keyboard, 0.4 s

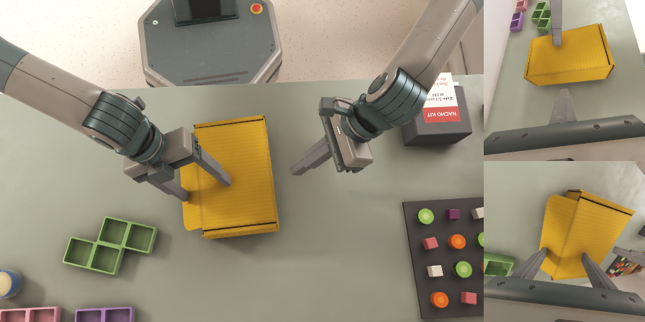R -72 822 175, 46 86 -21, 88 -42 23, 89. L 119 818 212, -48 85 -22, -18 15 97, 0. Base. Camera 899, 1 96 27, 100 -1 0

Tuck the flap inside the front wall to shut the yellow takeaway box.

R> a16 r15 s4 k2 e4 j15 z34 L> d2
